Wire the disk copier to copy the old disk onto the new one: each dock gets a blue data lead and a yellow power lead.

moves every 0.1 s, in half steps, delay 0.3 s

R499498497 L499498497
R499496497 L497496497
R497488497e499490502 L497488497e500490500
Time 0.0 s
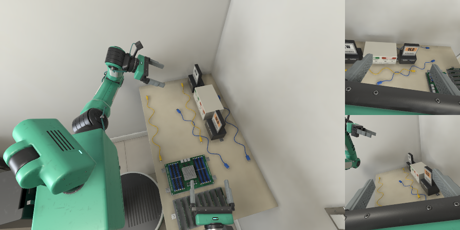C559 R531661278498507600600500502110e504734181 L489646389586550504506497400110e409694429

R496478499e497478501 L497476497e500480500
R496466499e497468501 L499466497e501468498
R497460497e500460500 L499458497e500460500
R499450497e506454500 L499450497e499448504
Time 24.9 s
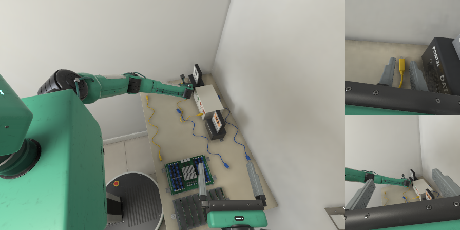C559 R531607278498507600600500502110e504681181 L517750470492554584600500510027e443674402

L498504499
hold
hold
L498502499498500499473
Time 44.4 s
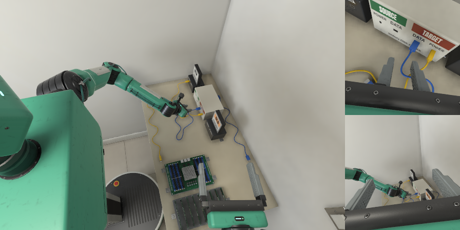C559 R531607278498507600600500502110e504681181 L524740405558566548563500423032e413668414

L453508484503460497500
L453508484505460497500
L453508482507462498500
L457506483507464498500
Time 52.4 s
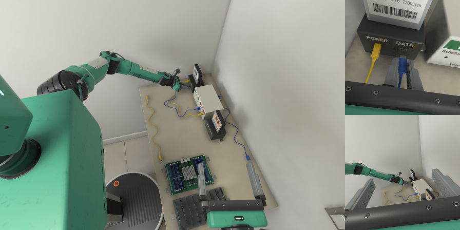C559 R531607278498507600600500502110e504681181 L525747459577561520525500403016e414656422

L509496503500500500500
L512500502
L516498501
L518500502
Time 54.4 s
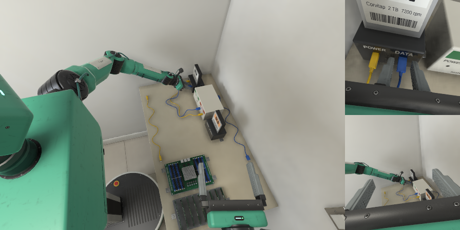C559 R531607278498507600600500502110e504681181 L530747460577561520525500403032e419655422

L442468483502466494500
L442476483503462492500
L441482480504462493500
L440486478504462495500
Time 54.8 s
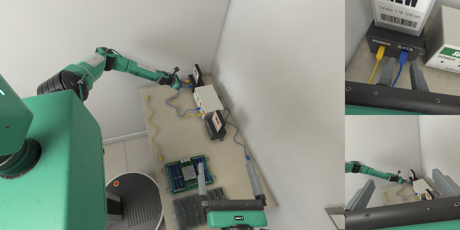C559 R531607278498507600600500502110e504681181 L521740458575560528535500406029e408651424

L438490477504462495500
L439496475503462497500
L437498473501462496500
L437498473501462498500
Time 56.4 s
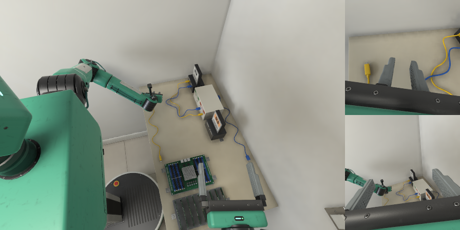C559 R531607278498507600600500502110e504681181 L469738435508557582600500491029e385663414

L452516473494470500500
L477506486
hold
hold
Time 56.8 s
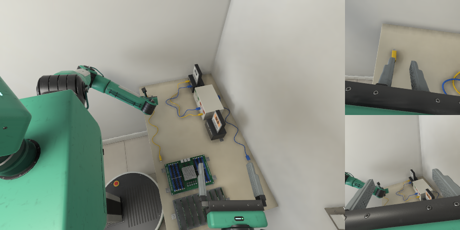C559 R531607278498507600600500502110e504681181 L455741429485561578598500519029e382669408

hold
hold
L494510523
L490524549
L490534556
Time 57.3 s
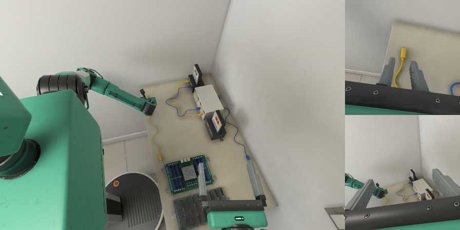C559 R531607278498507600600500502110e504681181 L453742427480562576597500525029e382670407

L491536546
L495534528
L495530515
L498524506
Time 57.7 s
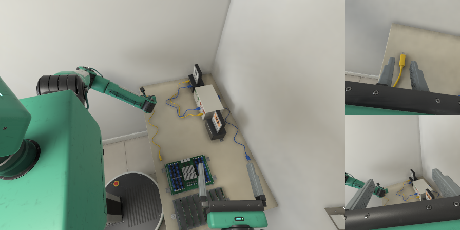C559 R531607278498507600600500502110e504681181 L451747435480561576597500525029e382669408

L499518502
L498510499
hold
hold
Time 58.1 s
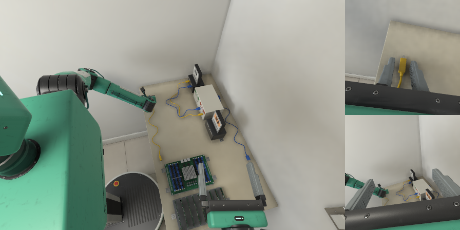C559 R531607278498507600600500502110e504681181 L450754440480562576597500525029e383671407

hold
L498504499498500499471
hold
hold
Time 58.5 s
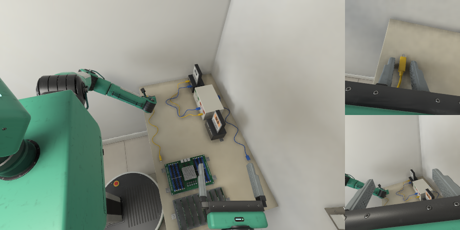C559 R531607277498507600600500502110e504681181 L451755440480561577597500525029e383672406

hold
hold
hold
hold
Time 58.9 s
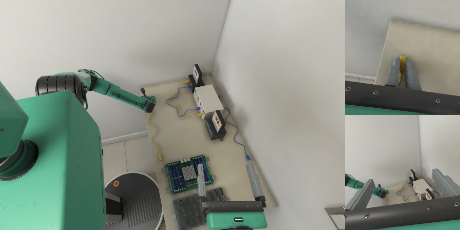C559 R531607277498507600600500502110e504681181 L450755440480561576597501525011e383672406

L512480502499508497500
L525458502499516497500
L534444501501526498500
L541446497503534499500
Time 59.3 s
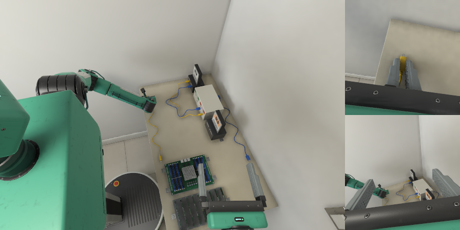C559 R531607277498507600600500502110e504681181 L450755440480562576597501525011e383672406

L552452496502538501500
L559462494500538500500
L567472495500538500500
L569480496500540500500
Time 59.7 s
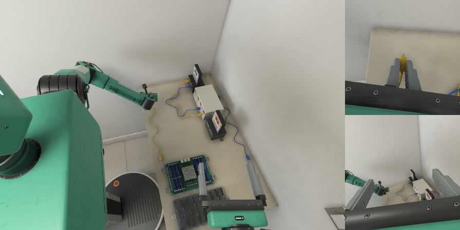C559 R531607278498507600600500502110e504681181 L459744440497562579600500504011e382664412

L570486494501540498500
L568490493501538498500
L568494491500538500500
L568496491500538500500
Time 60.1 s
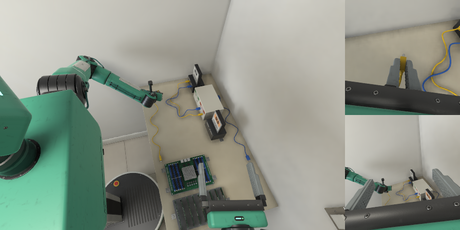C559 R531607278498507600600500502110e504681181 L473739440519562576597500475011e384659416

L571496490501540498500
L568498491501538498500
L567498489500538500500
L569496489500540500500
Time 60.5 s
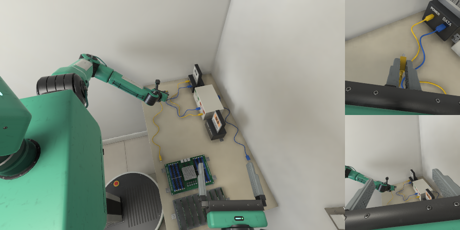C559 R531607278498507600600500502110e504681181 L489739438540562568586500449011e388657418

L569498489501540498500
L566500491501538498500
L565504490500538500500
L565506490500538500500
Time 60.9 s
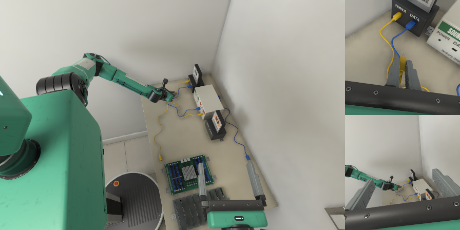C559 R531607278498507600600500502110e504681181 L504739437558562554568500427011e393657420

L564510492500538500500
L561516493500538500500
L554524497500532500500
L542528499500522500500
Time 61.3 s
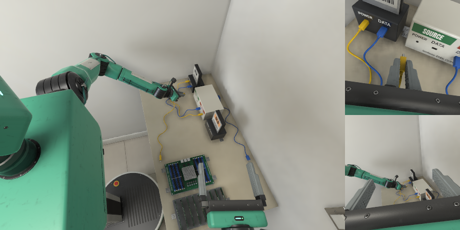C559 R531607278498507600600500502110e504681181 L518741435570562536545500411011e400657421

L523518499500512500500
hold
hold
hold
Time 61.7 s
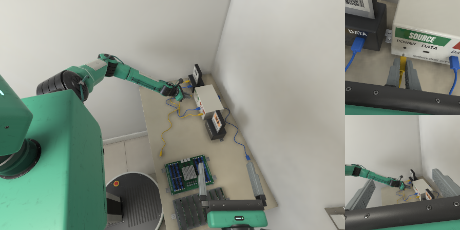C559 R531607278498508600600500502110e504681181 L529747435576562520526500403011e410659420

L499498497
hold
hold
L499500497
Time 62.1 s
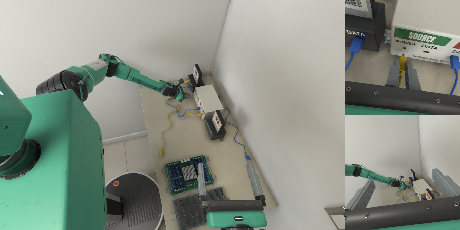C559 R531607278498507600600500502110e504681181 L529747436576562520525500403011e412659420

hold
hold
hold
L506498500
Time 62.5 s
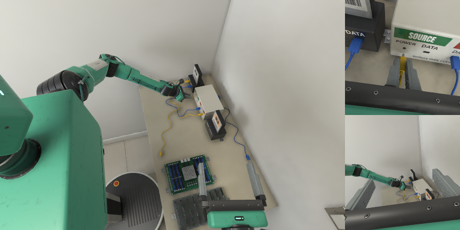C559 R531607278498507600600500502110e504681181 L530747436576562520525500403011e412659420

L515498501502500501500
L515498501
L512496502
L508496501
L510496501
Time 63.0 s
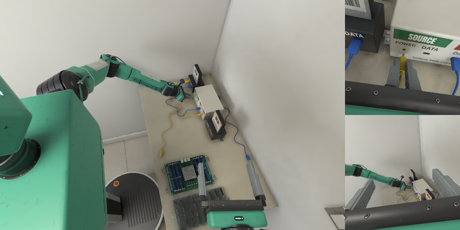C559 R531607278498507600600500502110e504681181 L531748436576562520525500403011e414659420

L514498503
L520498504
L524500504
L524500504
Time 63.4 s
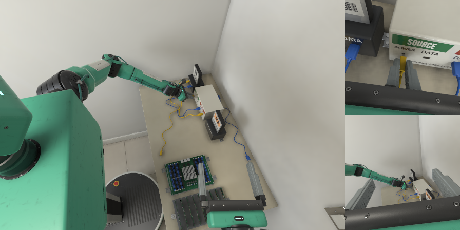C559 R531607278498507600600500502110e504681181 L533747436576562520525501403011e416659420

hold
hold
L506502500
L499500497
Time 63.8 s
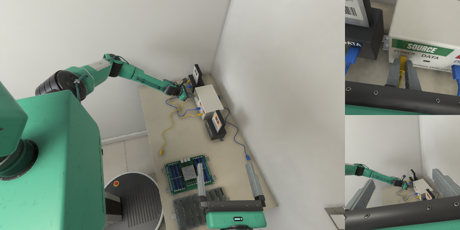C559 R530607277498507600600500502110e504681181 L535747437575562520525501403011e419659420

L497500497
hold
hold
hold
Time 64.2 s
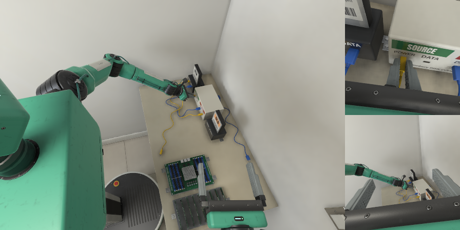C559 R531607278498507600600500502110e504681181 L535747437576562520525501403011e418659420

L499500496500500500516
hold
hold
hold
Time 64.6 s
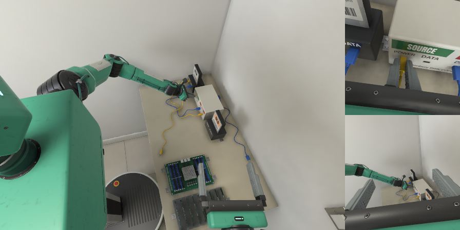C559 R531607278498507600600500502110e504681181 L535747437576562520525501403011e418659420

L494494498
L478478490500504500500
L461462483500510500500
L456460473500522500500
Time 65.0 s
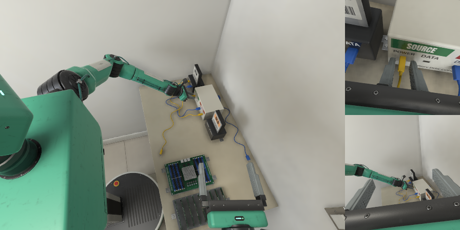C559 R531607278498507600600500502110e504681181 L535747437576562520525501403027e418659420

L457466458500534500500
L460474449501540498500
L464482444501540498500
L465490440500540500500
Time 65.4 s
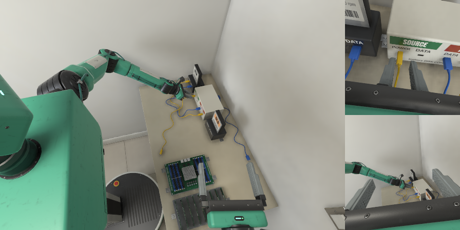C559 R531607278498507600600500502110e504681181 L529742434577562514518501402027e411653424

L468490439500540500500
L469492437500540500500
L467498434500542500500
L469498435500540500500e516480508
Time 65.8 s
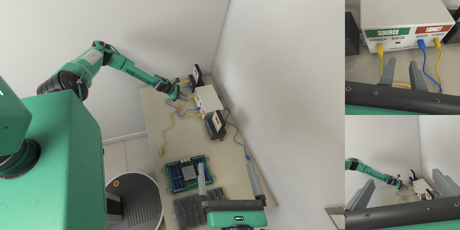C559 R531607278498507600600500502110e504681181 L521738421578562489485501401027e406643428

L471498435500540500500e519484506
L471498435500540500500
L469500435500540500500
L467500434500540500500
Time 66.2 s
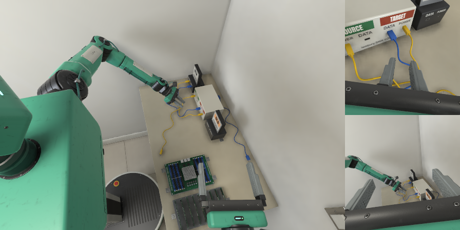C559 R531607278498507600600500502110e504681181 L515737409572562469460501408027e407639429

L467500436500540500500
L467500436499540502500
L469498437500540500500
L468498439500540500500
